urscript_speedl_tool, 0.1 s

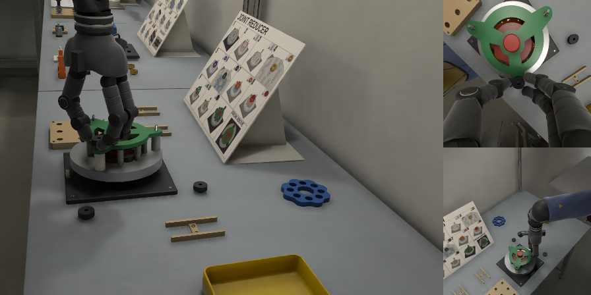R -191 331 758, 0 100 0, 91 0 -41, 25, tips 0 -25 177, 15 22 178, -15 22 178. Base. Camera 450, 3 41 91, 100 -8 0

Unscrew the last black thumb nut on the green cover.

speedl(in_tool([0.000, 0.000, 0.000, 0.01, 0.00, 0.34]), a=5)
rq_move(210)
set_thumb([0.000, 0.000, 0.000])
set_index([0.000, 0.000, 0.000])
set_middle([0.000, 0.011, 0.000])
set_base([0.000, 0.000, 0.00])
